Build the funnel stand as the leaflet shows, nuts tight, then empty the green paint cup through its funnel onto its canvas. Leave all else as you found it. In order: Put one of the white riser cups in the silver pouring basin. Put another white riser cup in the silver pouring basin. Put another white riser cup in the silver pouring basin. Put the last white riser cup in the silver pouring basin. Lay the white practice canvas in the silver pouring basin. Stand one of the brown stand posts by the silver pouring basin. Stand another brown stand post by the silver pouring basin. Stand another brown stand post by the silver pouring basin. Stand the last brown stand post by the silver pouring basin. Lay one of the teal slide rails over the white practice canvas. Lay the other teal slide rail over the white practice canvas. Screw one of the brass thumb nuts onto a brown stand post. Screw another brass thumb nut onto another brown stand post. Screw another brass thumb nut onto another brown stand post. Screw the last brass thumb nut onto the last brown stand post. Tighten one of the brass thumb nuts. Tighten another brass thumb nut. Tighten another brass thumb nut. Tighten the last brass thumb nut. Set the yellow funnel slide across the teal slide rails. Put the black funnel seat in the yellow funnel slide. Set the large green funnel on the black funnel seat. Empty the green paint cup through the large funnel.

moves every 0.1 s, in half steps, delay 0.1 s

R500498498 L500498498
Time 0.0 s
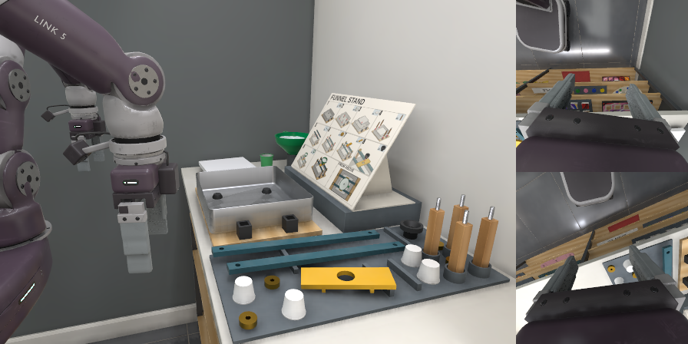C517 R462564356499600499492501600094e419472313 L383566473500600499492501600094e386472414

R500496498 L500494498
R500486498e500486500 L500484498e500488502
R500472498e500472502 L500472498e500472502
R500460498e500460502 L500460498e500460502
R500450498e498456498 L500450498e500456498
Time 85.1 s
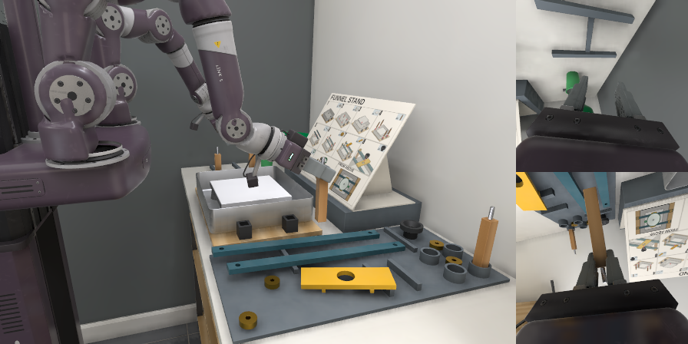C517 R536556422584550519477500597020e467461403 L468569579533582547459467585050e423470513

R444504592500492502500
R455512577500492502500
R473524547
R489532517
R498524500
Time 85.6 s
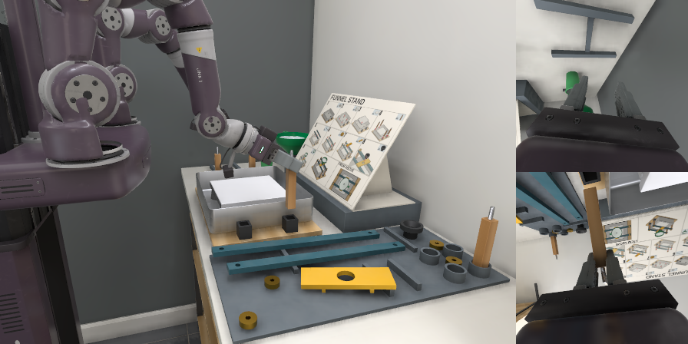C517 R523559442583551523472501596020e461462417 L468569579533582547459468585050e423470513

hold
hold
hold
R498506498500500498500
R500516498
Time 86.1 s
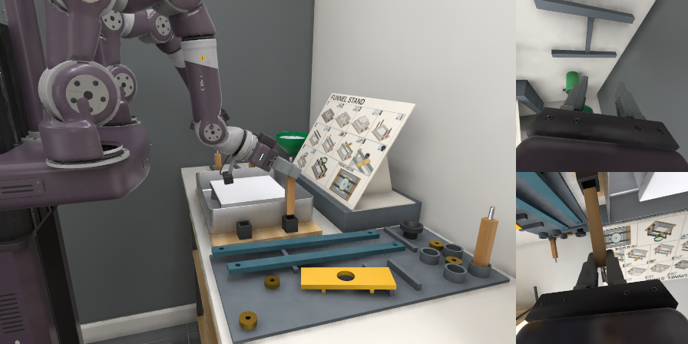C517 R523562442583551524472501596020e462465418 L468569579533582547459468585050e423470513

R502520498
R500520498502500500500
R498524498
R498528498
R498532498
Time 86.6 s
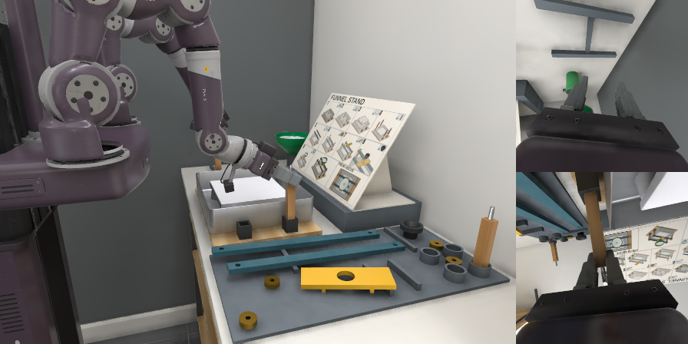C517 R523568442583550524472501596020e465470420 L468569579533582547459468585050e423470513

R497530497
R500516498
R500504498
hold
R497498497
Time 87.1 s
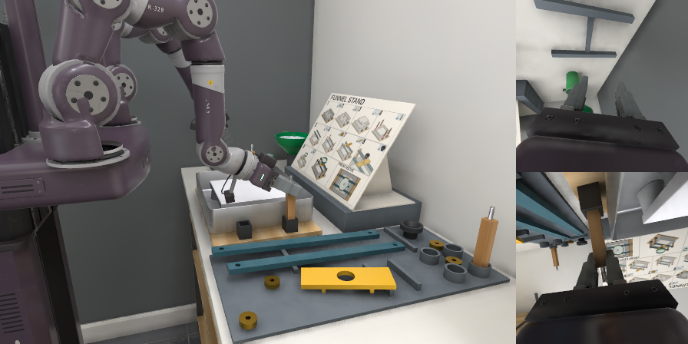C517 R523574442583550524472501596020e467476422 L468569579533582547459468585050e423470513

hold
hold
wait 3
R500498498500500500531
hold
hold
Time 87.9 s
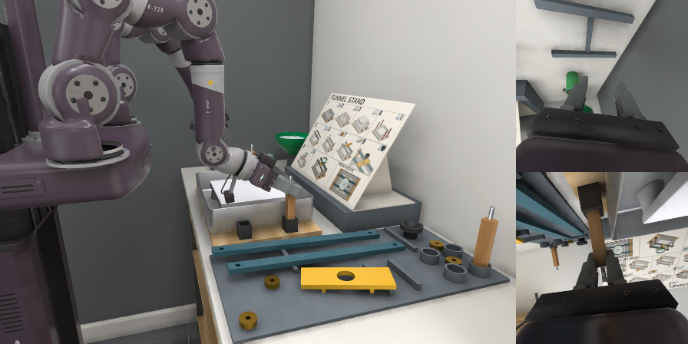C517 R523574442583550524472501596033e467476422 L468569579533582547459468585050e423470513

hold
R490486494
R478464491
R465442489
R460426486
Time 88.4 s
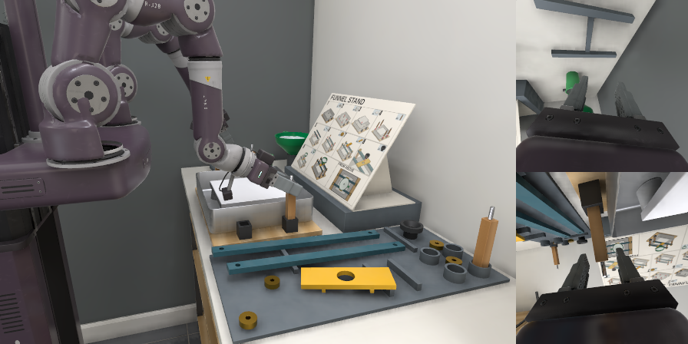C517 R521570442583550524472501596051e465473421 L469569579533582547459468585050e423470513

R477420478500502500500
R511424465500506500500
R548444447500512500500
R579472428500516500500
R592492415500518500500
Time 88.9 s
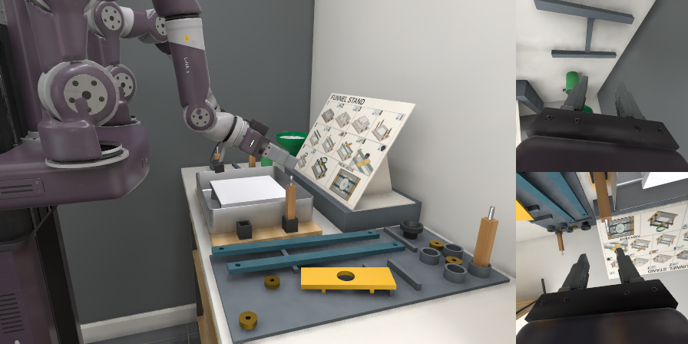C517 R520552434584550521476501597051e457456411 L468569579533582547459468585050e423470513

R597496410500518500500
R597498410500516500500
R598498412500514500500
R599502417500510500500
R605506426502506500500
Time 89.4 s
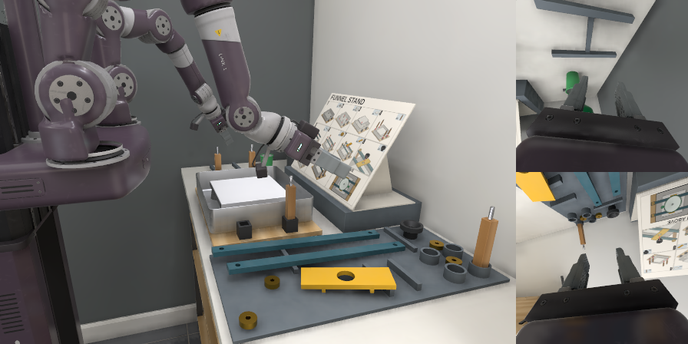C517 R546552413586551510489500599051e468459400 L468569579533582547459468585050e423470513

R609512438502504500500
R614518449500506500500
R616522459498508498500
R616528471498506498500
R615532483
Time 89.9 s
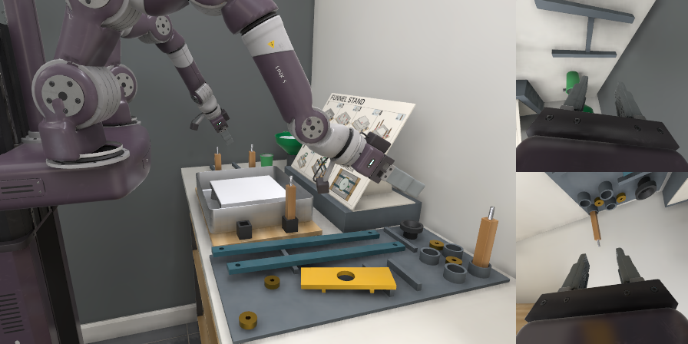C517 R575556398586551505494500600051e484470392 L468569579533582547459467585050e423470513

R611534494500502498500
R592530501
R566522502
R537510500
R514502499
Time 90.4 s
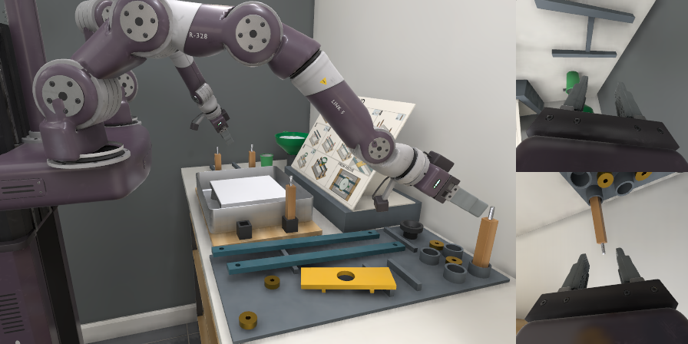C517 R602565396586551504495500600051e498489392 L469569579533582547459467585050e423470512

hold
R498498500
hold
R508508500
R525522503
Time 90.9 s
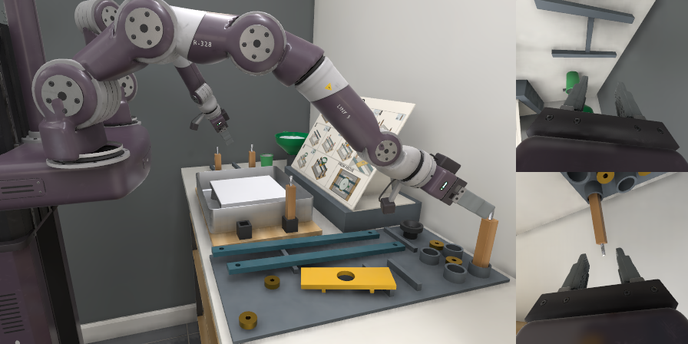C517 R604565396586550504495500600051e499492392 L468569579533582547459467585050e423470512

R536534505
R540536504
R537534500500500500500
R531528500
R520518500
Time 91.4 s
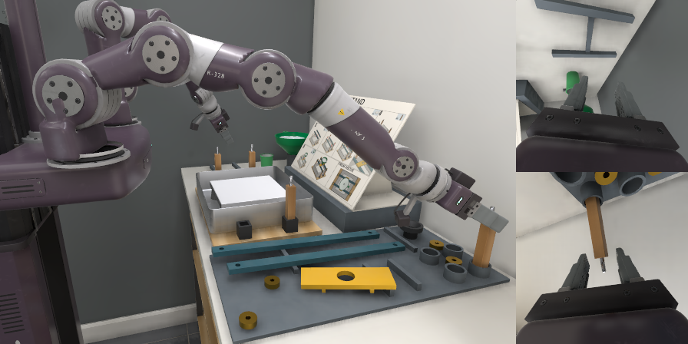C517 R613574397586551504495500600051e504506392 L469569579533582547459467585050e423470512

R508506500
hold
hold
R498498498500500500460
R498498498500500500460
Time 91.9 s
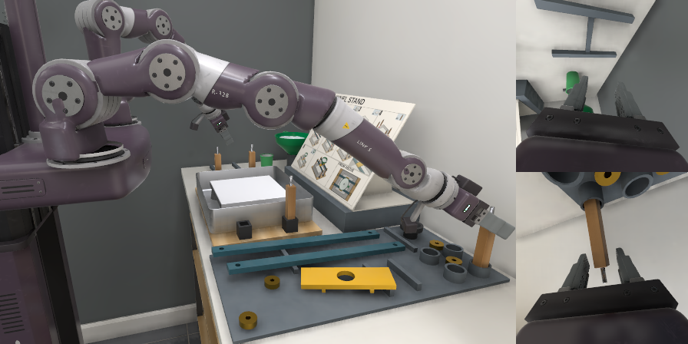C517 R616576397586551504495500600051e505513392 L468569579533582547459467585050e423470512

R498498498500500500460
R498498498500500500481
R498494498
R496472499
R496446499
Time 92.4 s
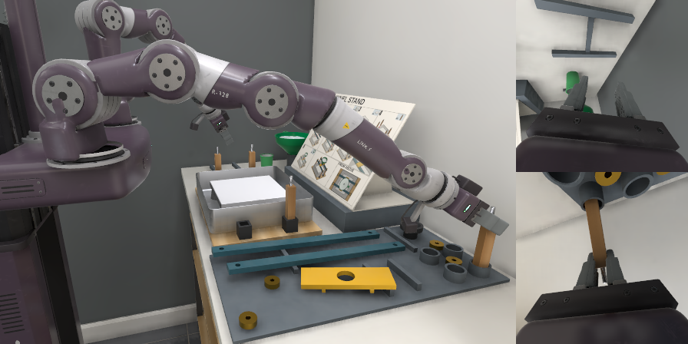C517 R616576397586551504495500600020e505513392 L468569579533582547459467585050e423470512

R498436500
R498444500
R498466498
R498488498
hold
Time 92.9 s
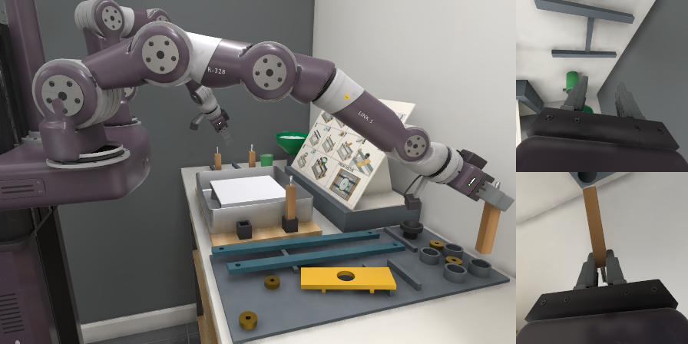C517 R616564397586551504495500600020e504502392 L468569579533582547459467585050e423470512

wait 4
R498496500
hold
hold
hold
R470494504
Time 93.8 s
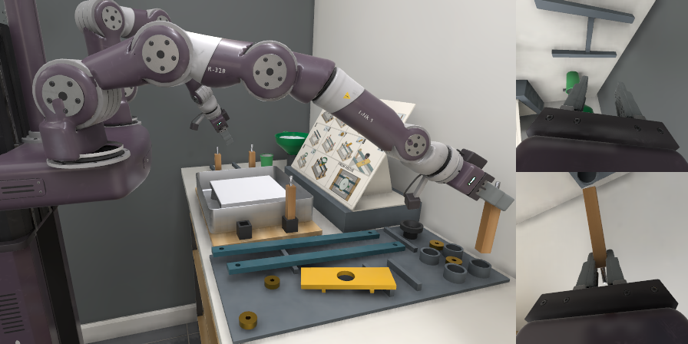C517 R616564397586551504495500600020e504502392 L468569579533582547459467585050e423470512

R441492511500498500500
R412490517500496500500
R391490524502494500500
R379490526502494500500
R376490525500494500500
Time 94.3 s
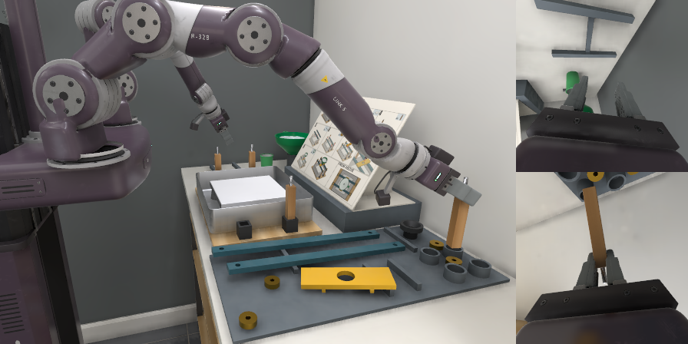C517 R599562400586550506493500600020e497486394 L468569579533582547459467585050e423470512

R378490524500494500500
R379490526500492500500
R377490526500490500500
R377490526500488500500
R378492530500480500500
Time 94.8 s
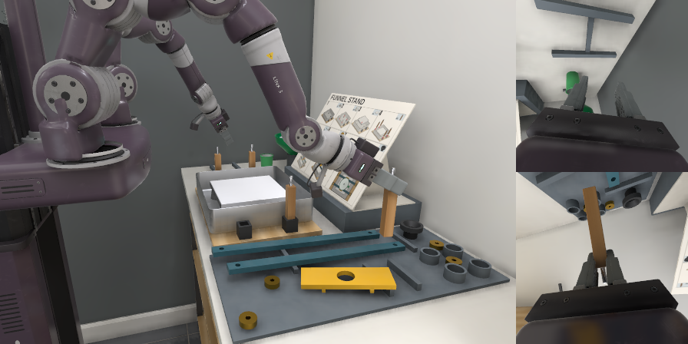C517 R567559407586549511487500599020e482470396 L468569579533582547459467585050e423470513

R378492534500470500500
R389494536502460500500
R400494538502452500500
R413496535502450500500
R423498533500450500500
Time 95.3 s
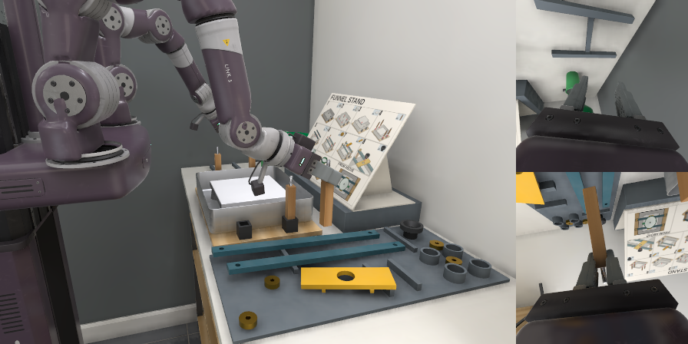C517 R537556417580549535460500592020e470462394 L468569579533582547459468585050e423470513

R433498529500450500500
R436498528500450500500
R440498527500450500500
R444498524500450500500
R446498524500450502500
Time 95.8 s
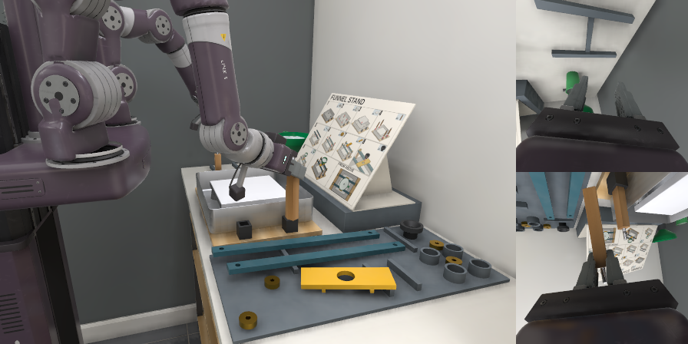C517 R520556425557549566425500566020e469460387 L468569579533582547459468585050e423470513

R447498522500450502500
R447498522500450500500
R447500520500452500500
R447500520500452500500
R448498517500450500500
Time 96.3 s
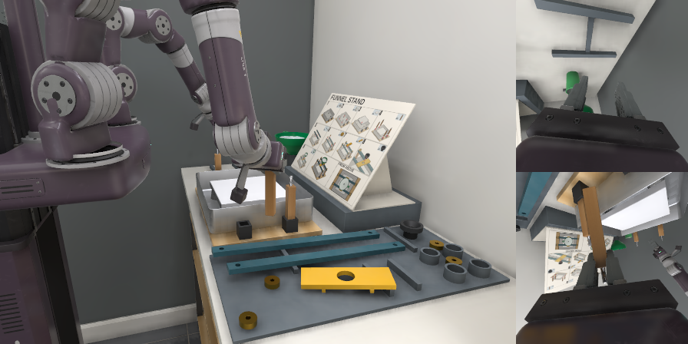C517 R506555431524549584404500528020e473460384 L468569579533582547459467585050e423470513

R448498517500450500500
R448498517500452502500
R450504515500454502500
R455510512500456500500
R471524506502472500500
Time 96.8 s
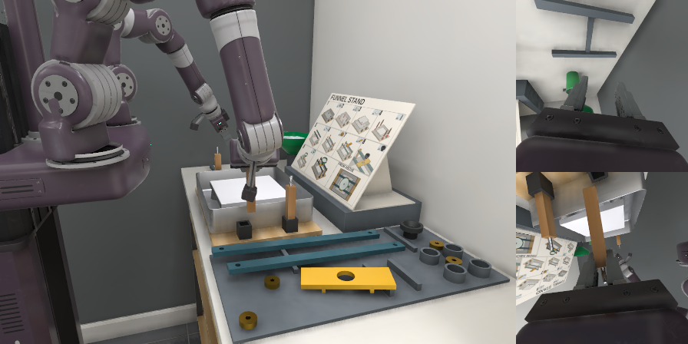C517 R493556436486549586401499484020e478462387 L468569579533582547459467585050e423470513

R488534503
R496524499
hold
hold
hold
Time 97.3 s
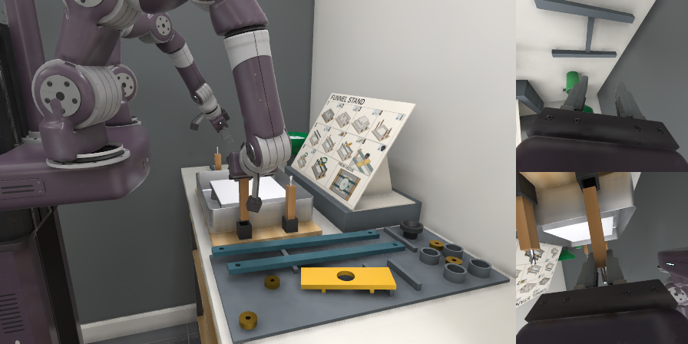C517 R490561437475548584404499472020e482467388 L469569579533582547459467585050e423470513

hold
R500500498
R500506498500498500500
R498514500502498502500
R498518500
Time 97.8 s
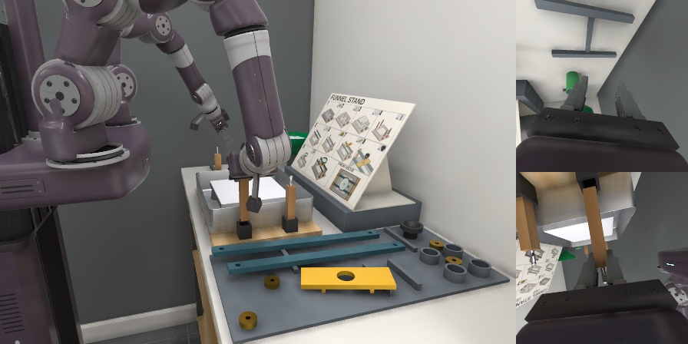C517 R490562437475548584404499472020e483468388 L468569579533582547459467585050e423470513

R500518500
R500522498
R498528498
R500532498
R500532498
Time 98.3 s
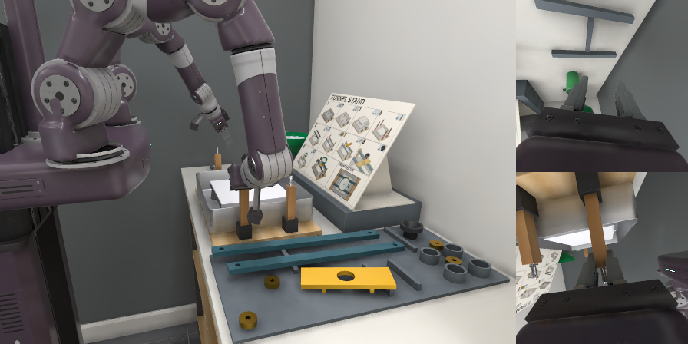C517 R490568437474547585404499471020e486474388 L468569579533582547459467585050e423470513

R500524498
hold
hold
hold
R498500498502500498531
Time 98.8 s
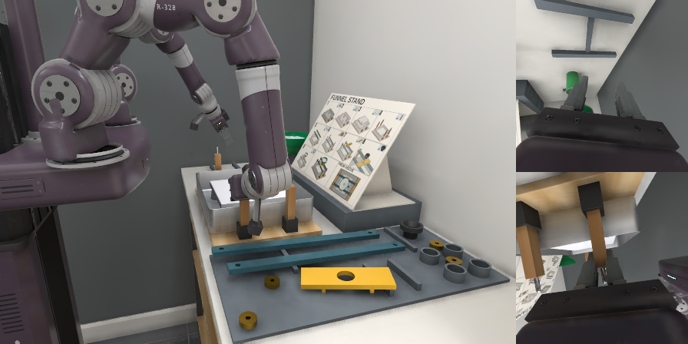C517 R490573437474547584404499471020e488478388 L468569579533582547459468585050e423470513

hold
R498498498500500500500
hold
R500486492
R504468479
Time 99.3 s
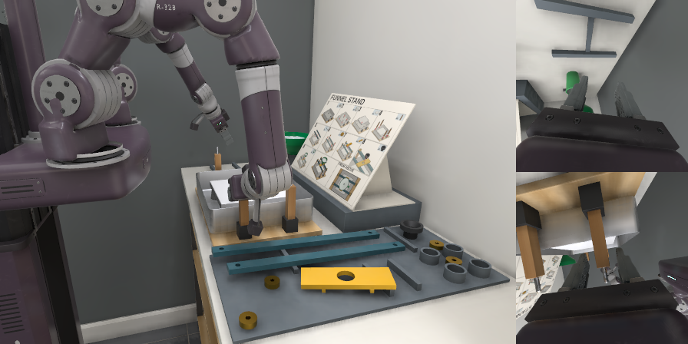C517 R490573437474547585404499471051e488478388 L468569579533582547459467585050e423470513

R509452467498502498500
R516442460491506498500e461444480
R521454465483514497500
R524480477472524496500
R526502488468530493500
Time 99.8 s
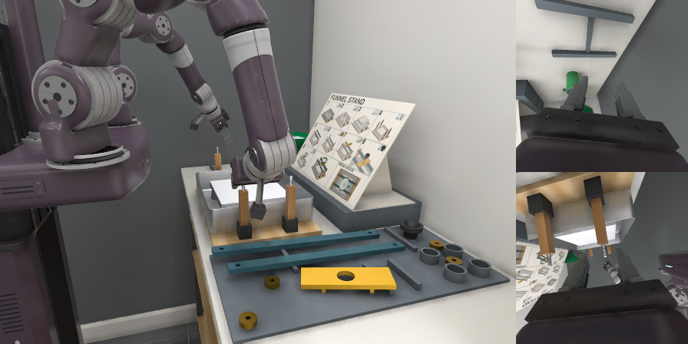C517 R493562429480552583403499477051e481467384 L468569579533582547459467585050e423471513

R527512492465534491500
R527514492467536491500
R525514493469536488500
R525512493471538488500
R527512490471540488500
